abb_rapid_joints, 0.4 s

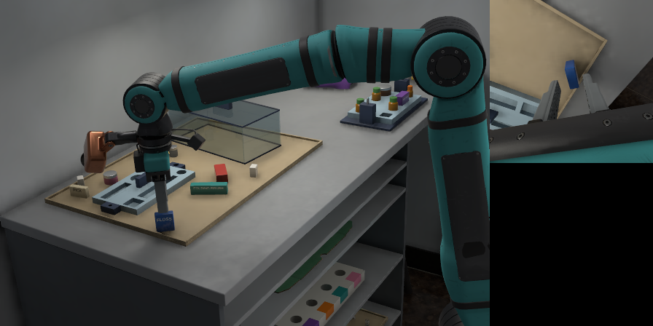R joints -18 4 99 0 77 -19, 664 192 71, 0 -1 -100, -59 81 0, 35. Base. Camera -153 1224 735, 47 -78 -41, -87 -49 -6
MoveAbsJ [-17.7,4.1,99.2,-0.3,76.8,-18.6], vmax, fine, tool0;
g_MoveTo 34.7;
Set_base [0.0,0.0,0.0];

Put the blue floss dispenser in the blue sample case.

MoveAbsJ [-17.8,4.2,99.4,0.0,76.5,-18.6], vmax, fine, tool0;
Set_base [0.1,0.0,0.0];
